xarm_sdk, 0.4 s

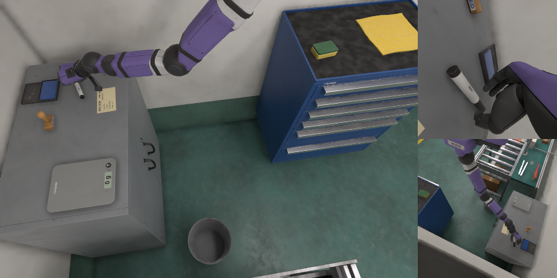R 643 -264 934, 18 -60 -78, 98 21 6, 40, tips 15 20 122, 21 75 123, 4 75 123, -12 76 120, -28 78 107. Camera 194 557 1762, -7 -48 -87, -99 15 0
arm.set_servo_cartesian([643.0, -263.6, 934.0, 175.9, 38.3, 99.8])
arm.set_gripper_position(363)
arm.move_thumb(14.8, 20.4, 121.9)
arm.move_index(21.2, 75.2, 122.5)
arm.move_middle(4.0, 75.2, 123.1)
arm.move_ring(-12.4, 75.8, 119.9)
arm.move_little(-27.7, 77.5, 106.9)

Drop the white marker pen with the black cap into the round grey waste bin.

arm.set_servo_cartesian([642.5, -258.8, 930.5, 175.8, 38.3, 99.8])
arm.set_gripper_position(360)
arm.move_thumb(14.6, 20.5, 122.0)
arm.move_index(21.2, 75.4, 122.5)
arm.move_middle(4.1, 74.9, 122.4)
arm.move_ring(-12.4, 75.6, 119.9)
